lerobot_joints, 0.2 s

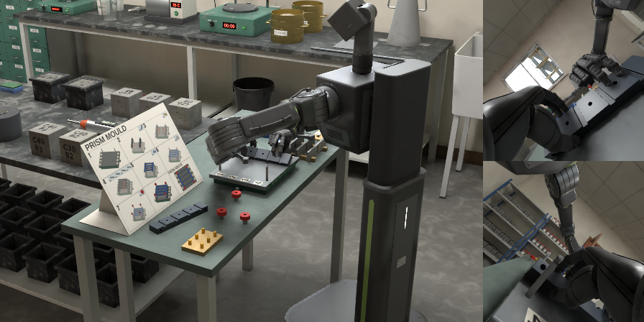R joints 50 25 -83 108 -48 31 100, 283 148 869, -27 69 -67, -23 62 75, 14, tips 14 24 105, 26 50 105, 4 51 104, -8 33 50, -18 34 44. L joints 77 87 -113 121 7 33 50, 371 195 870, 23 -63 -74, -26 69 -67, 39, tips 13 -12 105, 19 -64 106, 5 -64 106, -9 -36 47, -18 -35 43. Torso joints 655. Base. Camera -1261 1658 1815, 69 -60 -41, -66 -75 -1
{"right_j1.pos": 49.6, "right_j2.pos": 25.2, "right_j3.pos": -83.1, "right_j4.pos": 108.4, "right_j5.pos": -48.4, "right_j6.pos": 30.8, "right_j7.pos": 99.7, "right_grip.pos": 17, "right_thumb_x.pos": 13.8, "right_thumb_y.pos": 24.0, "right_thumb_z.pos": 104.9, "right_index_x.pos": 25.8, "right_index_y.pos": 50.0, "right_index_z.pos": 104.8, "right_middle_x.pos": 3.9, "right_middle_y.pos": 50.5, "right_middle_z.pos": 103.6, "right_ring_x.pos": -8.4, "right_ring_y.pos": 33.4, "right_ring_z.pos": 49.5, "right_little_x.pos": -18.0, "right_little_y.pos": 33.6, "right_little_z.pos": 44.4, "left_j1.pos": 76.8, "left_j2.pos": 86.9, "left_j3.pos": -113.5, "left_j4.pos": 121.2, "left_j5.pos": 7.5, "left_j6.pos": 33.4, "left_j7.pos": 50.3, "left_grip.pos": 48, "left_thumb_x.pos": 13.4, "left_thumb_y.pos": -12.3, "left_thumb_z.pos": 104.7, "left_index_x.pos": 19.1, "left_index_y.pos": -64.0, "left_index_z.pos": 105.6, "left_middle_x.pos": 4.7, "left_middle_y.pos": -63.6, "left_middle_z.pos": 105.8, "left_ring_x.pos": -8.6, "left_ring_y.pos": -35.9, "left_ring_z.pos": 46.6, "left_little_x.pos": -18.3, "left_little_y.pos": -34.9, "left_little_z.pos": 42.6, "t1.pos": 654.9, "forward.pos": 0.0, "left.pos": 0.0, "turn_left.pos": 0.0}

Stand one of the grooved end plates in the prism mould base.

{"right_j1.pos": 50.2, "right_j2.pos": 25.0, "right_j3.pos": -83.5, "right_j4.pos": 108.5, "right_j5.pos": -48.8, "right_j6.pos": 30.7, "right_j7.pos": 100.1, "right_grip.pos": 0, "right_thumb_x.pos": 18.2, "right_thumb_y.pos": 62.7, "right_thumb_z.pos": 84.7, "right_index_x.pos": 16.8, "right_index_y.pos": 31.0, "right_index_z.pos": 95.8, "right_middle_x.pos": 4.5, "right_middle_y.pos": 37.1, "right_middle_z.pos": 97.0, "right_ring_x.pos": -8.4, "right_ring_y.pos": 34.0, "right_ring_z.pos": 48.4, "right_little_x.pos": -17.6, "right_little_y.pos": 33.5, "right_little_z.pos": 44.3, "left_j1.pos": 77.6, "left_j2.pos": 88.8, "left_j3.pos": -113.0, "left_j4.pos": 121.9, "left_j5.pos": 5.4, "left_j6.pos": 34.3, "left_j7.pos": 52.9, "left_grip.pos": 56, "left_thumb_x.pos": 13.3, "left_thumb_y.pos": -7.9, "left_thumb_z.pos": 104.2, "left_index_x.pos": 19.1, "left_index_y.pos": -69.0, "left_index_z.pos": 105.1, "left_middle_x.pos": 4.7, "left_middle_y.pos": -68.7, "left_middle_z.pos": 105.3, "left_ring_x.pos": -8.7, "left_ring_y.pos": -35.6, "left_ring_z.pos": 48.0, "left_little_x.pos": -18.2, "left_little_y.pos": -34.4, "left_little_z.pos": 44.1, "t1.pos": 655.0, "forward.pos": 0.1, "left.pos": 0.0, "turn_left.pos": 0.0}
